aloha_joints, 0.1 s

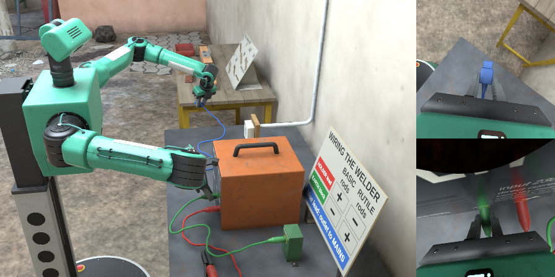R joints 89 28 -118 115 -131 68 -77, 545 -89 78, 43 -1 -90, -3 -100 -1, 21. L joints 100 60 -114 86 -100 94 -39, 585 541 183, -19 38 -91, 90 43 -1, 27. Torso joints 685. Base. Camera 369 -1418 1089, 11 86 -49, 99 -14 -1
[1.740, 1.048, -1.998, 1.495, -1.737, 1.635, -0.689, 0.24, 1.558, 0.488, -2.059, 2.003, -2.288, 1.182, -1.342, 0.19, 0.685, 0.000, 0.000, 0.000]

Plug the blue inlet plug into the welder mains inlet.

[1.740, 1.047, -1.998, 1.493, -1.737, 1.635, -0.690, 0.00, 1.558, 0.487, -2.059, 2.002, -2.286, 1.182, -1.343, 0.37, 0.685, 0.000, 0.000, 0.000]
